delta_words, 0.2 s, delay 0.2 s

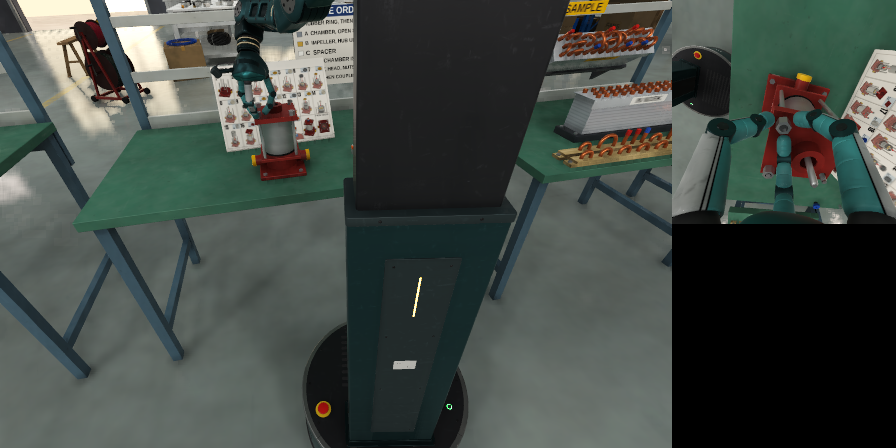R -241 335 978, -1 100 4, 7 -3 100, 27, tips 0 -22 152, 19 11 153, -19 11 152. Base. Camera 1328, -2 62 79, 100 3 0

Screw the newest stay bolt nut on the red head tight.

R right 0 tipaway 0 close 9t500504500i495497500m504498500 B500500500
